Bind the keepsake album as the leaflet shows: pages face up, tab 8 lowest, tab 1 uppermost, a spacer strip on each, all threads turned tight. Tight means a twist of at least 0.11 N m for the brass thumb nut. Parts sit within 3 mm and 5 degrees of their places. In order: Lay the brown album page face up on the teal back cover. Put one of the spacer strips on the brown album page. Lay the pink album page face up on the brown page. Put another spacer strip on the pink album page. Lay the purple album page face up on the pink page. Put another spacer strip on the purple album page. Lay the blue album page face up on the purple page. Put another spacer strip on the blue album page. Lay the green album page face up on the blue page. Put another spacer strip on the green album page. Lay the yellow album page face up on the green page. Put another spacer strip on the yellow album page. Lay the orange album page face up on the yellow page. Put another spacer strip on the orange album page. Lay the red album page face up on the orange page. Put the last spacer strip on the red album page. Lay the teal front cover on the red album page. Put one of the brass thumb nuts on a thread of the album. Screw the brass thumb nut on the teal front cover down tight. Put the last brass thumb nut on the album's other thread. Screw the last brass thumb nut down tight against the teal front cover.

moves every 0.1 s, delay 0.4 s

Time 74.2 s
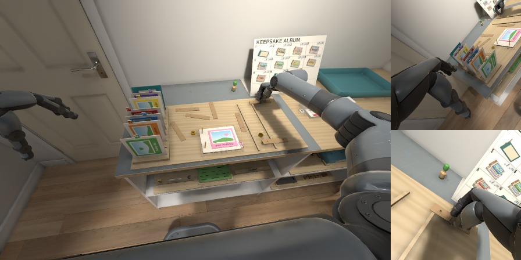C552 R592639413493600499484500599006t516534624i524555625m506559625r487540566e601571302 L417570301500600500480500402096t517513622i529394623m506393625r482393621e399516191 E492552

R501497500r500500497
R501492500
R501488500r500500497
R501488500
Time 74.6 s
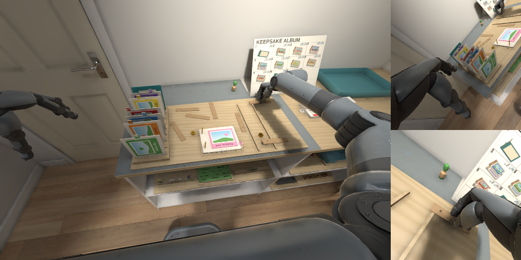C552 R592639413493600499484500599006t516535624i524555625m506559625r487541562e601571302 L417570301500600500480500402096t517513622i529394623m506393625r482393621e399516191 E492552

R501492500
R500496500r500501498
hold
hold
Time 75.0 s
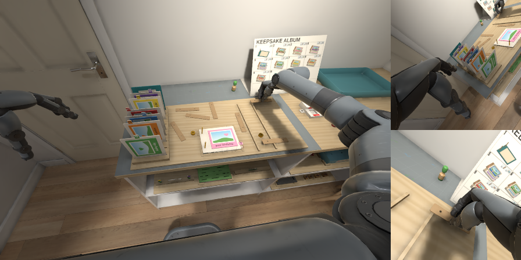C552 R592635412493600499484500599006t516535624i524555624m506559625r487541559e602570301 L417570301500600500480500402096t517513622i529394623m506393625r482393621e399516191 E492552

Rr500502499
R499499499499499501500
R494497495500496500500
R489493490500492499500
R481488482500487499500e515488488
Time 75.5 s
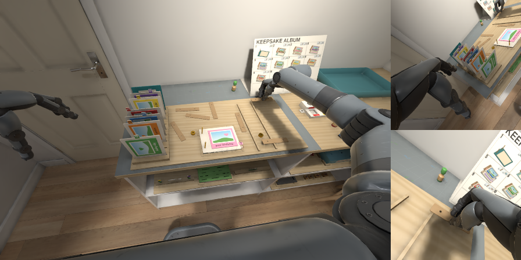C552 R592634412493600499484500599006t516535624i524555624m506559625r487541557e603569301 L417570301500600500480500402096t517513622i529394623m506393625r482393621e399516191 E492552

R473482476500482500500
R467479471500479499500
R465479468500477499500
R463482467500475499500
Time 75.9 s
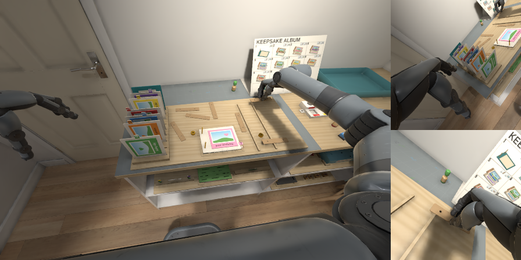C552 R590632410493600498478500598006t516535624i524555624m506559625r486543556e605568299 L417570301500600500480500402096t517513622i529394623m506393625r482393621e399516191 E492552

R463487467500474500500
R462493466500473500500
R461498465500473500500
R460502464500472500500
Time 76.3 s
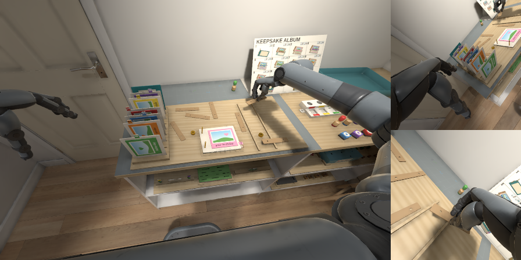C552 R577624399496600498451500587006t516535624i524555624m506559625r486543556e612562293 L417570301500600500480500402096t517513622i529394623m506393625r482393621e399516191 E492552

R460503464501472500500e500500500
R460503464501472500500
R461503465500473500500
R462503466500475500500
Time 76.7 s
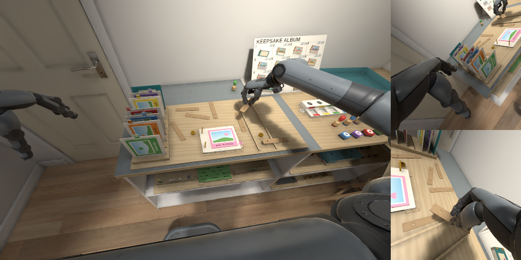C552 R561620384498600498421500562006t516535624i524555624m506559625r486543556e615560289 L417570301500600500480500402096t517513622i529394623m506393625r482393621e399516191 E492552

R464503467500479500500
R465503469500483500500
R467503470499486500500
R470502473499488500500
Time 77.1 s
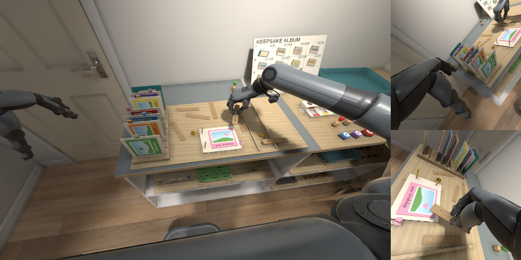C552 R542622366500600500402500520006t516535624i524555624m506559625r486543556e614562290 L417570301500600500480500402096t517513622i529394623m506393625r482393621e399516191 E492552

R473502476500490500500e495502506
R480501482500493500500
R487501488500495501500
R494500494
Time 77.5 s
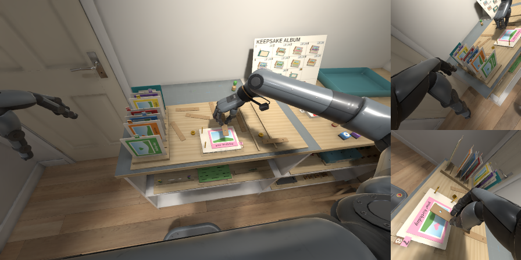C552 R529623354500600500400500498006t516535624i524555624m506559625r486543556e612564292 L417570301500600500480500402096t517513622i529394623m506393625r482393621e399516191 E492552

R498500498499499500500
hold
R500500500500500500500
hold
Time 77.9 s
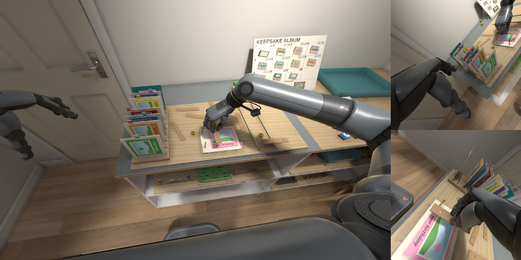C552 R520623346500600501401500486006t516535624i524555624m506559625r486543556e610566294 L417570301500600500480500402096t517513622i529394623m506393625r482393621e399516191 E492552

hold
R497500499
R493501499500501500500
R487501498501502501500
